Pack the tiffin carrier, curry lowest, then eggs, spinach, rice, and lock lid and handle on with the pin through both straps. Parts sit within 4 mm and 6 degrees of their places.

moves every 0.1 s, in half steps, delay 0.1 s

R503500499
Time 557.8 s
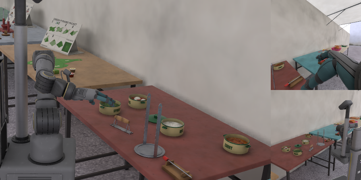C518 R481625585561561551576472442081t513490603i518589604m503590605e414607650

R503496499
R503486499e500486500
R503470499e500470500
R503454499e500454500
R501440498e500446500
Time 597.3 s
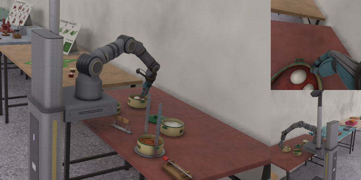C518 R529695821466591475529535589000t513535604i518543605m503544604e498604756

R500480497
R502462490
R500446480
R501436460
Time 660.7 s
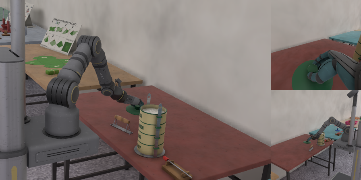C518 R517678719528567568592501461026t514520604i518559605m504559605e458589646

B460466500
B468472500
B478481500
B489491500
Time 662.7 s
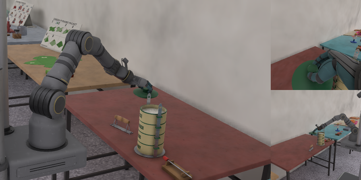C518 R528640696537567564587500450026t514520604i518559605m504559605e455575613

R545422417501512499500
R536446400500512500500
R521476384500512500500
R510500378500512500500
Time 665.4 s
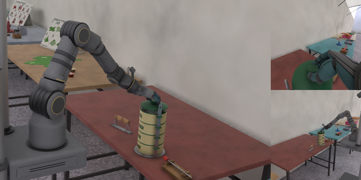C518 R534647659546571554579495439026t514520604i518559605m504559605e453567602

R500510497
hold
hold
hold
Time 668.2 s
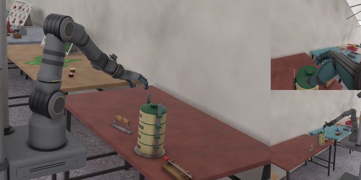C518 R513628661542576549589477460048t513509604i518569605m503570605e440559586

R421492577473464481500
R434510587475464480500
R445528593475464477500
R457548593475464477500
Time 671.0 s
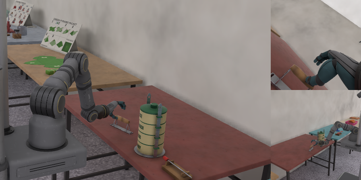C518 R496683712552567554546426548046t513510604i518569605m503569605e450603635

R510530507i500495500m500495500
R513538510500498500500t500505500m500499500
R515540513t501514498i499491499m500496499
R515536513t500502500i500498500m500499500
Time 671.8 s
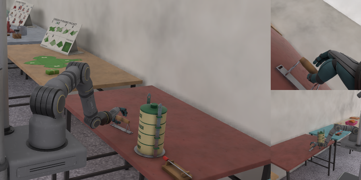C518 R500693715551567554546426549035t512516604i518563605m504563605e452614637

hold
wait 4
Rt500505500i500495500m500495500
hold
hold
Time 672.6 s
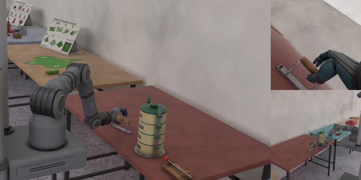C518 R500693715551567554546426549029t512518604i518560605m504560605e452614637

Rt500504500i500495500m500495500
Rt500504500
Ri500496500m500495500
Rt500504500i500495500m500495500
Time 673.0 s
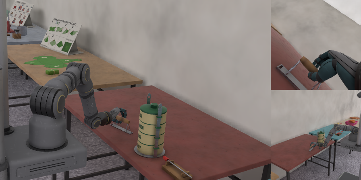C518 R500693715551567554546426549020t513522604i518555605m504555605e452614637

Rt500499500i500495500m500495500
Rt500503499i500498499m500499499
Rt501511497i500495498m500498498
Rt502518495i499491497m500496498
Rt502519494i499489496m500495498
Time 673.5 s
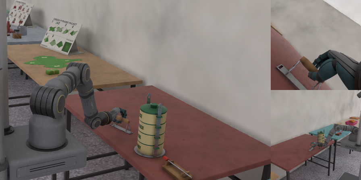C518 R500693715551567554546426549017t513524604i518553605m503554605e452614637

Rm500494498
Ri500488496m500493498
hold
hold
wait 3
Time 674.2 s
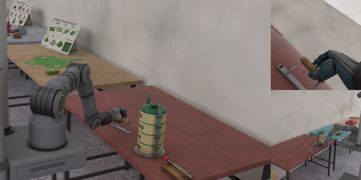C518 R500693715551567554546426549017t513524604i518553605m503553605e452614637

hold
Rt503518494
hold
hold
Rt502518494
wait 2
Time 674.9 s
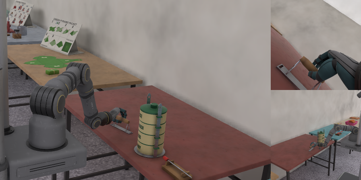C518 R500693715551567554546426549016t513524604i518553605m503553605e452614637

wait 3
R501488499
R503476497
R507450499500502500500
R513428499500504500500
R524402499500508500500
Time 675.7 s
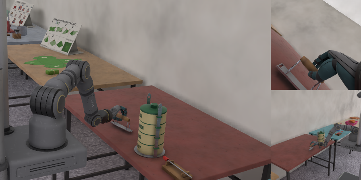C518 R501687715552567554546426548016t513524604i518553605m503553605e452609636

R535384496500512500500
R545372495500514500500
R551366492500516500500
R552366488500516500500
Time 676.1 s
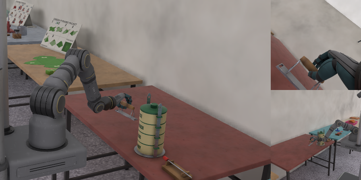C518 R507668715555567550549426545016t513524604i518553605m503553605e452595631

R554368484500518500500
R557370478500518500500
R557374472500518500500
R557378464500518500500
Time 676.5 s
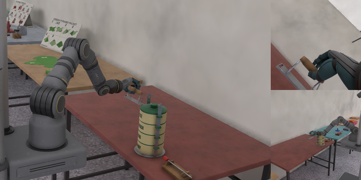C518 R516647712560567544553426540016t513524604i518553605m503553605e451584624

R556382454500518500500
R557388441500518500500
R557398430500516500500
R553414414500516500500
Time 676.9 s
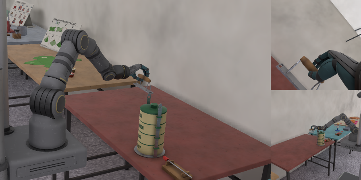C518 R525629703564567538557426535016t513524604i518553605m503553605e450575616

R548432403500516500500
R542454389500518500500
R534476380500518500500
R524496373500518500500
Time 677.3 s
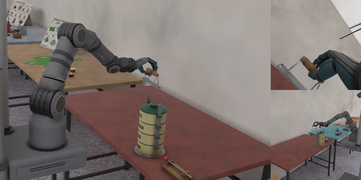C518 R532620687567567532560426529016t513524604i518553605m503553605e449568606

R517512371500516500500
R508524380500516500500
R504528393500514500500
R501524418500512500500
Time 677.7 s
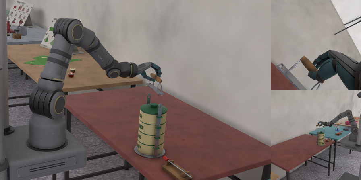C518 R534623667570567526562426524016t513524604i518553605m503553605e447563597

R499518445
R500510469
hold
R501502493
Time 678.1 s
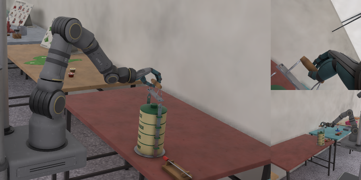C518 R534625660571567524563425522016t513524604i518553605m503553605e446562595

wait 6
R500500500
R500504500
R500508500499500499500
R500514500496498499500
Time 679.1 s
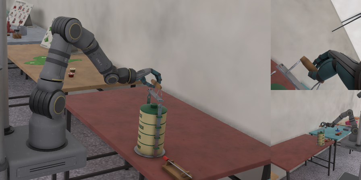C518 R534625659571567524563426522016t513524604i518553605m503553605e446563595

R500518500
R500522500
R501524499
R501526499
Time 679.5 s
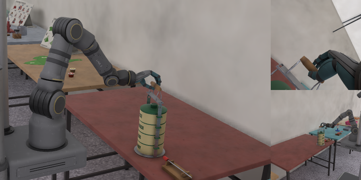C518 R534628660571567523562426524016t513524604i518553605m503553605e447563597

R501526499
R501524499
R501520499
R501516499
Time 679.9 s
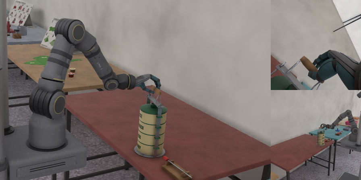C518 R534633659571567523562426524016t513524604i518553605m503553605e449565600

hold
hold
R500500500
hold
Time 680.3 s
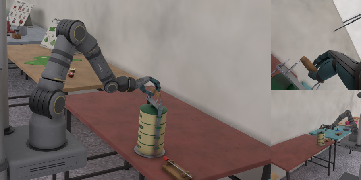C518 R534634660571567523562426524016t513524604i518553605m503553605e449565600

hold
Rt501509498i500494499m500497499
Rt501500500i500499500m500499500
Rt500499500i500501500m500501500
Rt500499500i500502500m500502500
Rt500499500i500502500m500503500
Rt500498500i500503500m500503500
Rt499492500i500508500m500508500
Rt499494500
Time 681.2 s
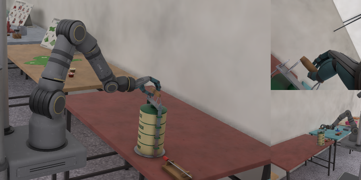C518 R534634660571567523562426524023t514521604i518557605m503557605e449565600

Ri499505500
hold
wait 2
R497494497i500501500
R490486496
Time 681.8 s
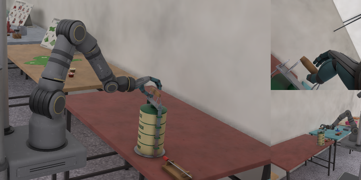C518 R534634660571567523562426524035t513515605i517563606m503563605e449565600

R483470486
R478452474500498500500
R485444456501496499500
R499450436501494499500
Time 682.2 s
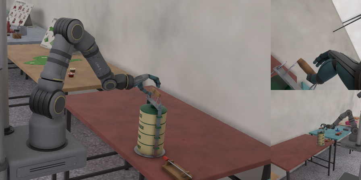C518 R531629657571567524562425524036t513515605i518564606m503563605e445562593

R516476422501492499500
R531514414501492499500
R538556418503490500500
R538590424503490500500
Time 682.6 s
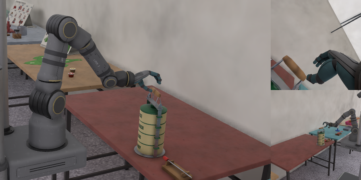C518 R533626645571565527560424526036t513515605i518564606m503563605e445560587

R533614437501490501500
R527626445501490501500
R525632451501488499500
R522634456501488499500e604588580
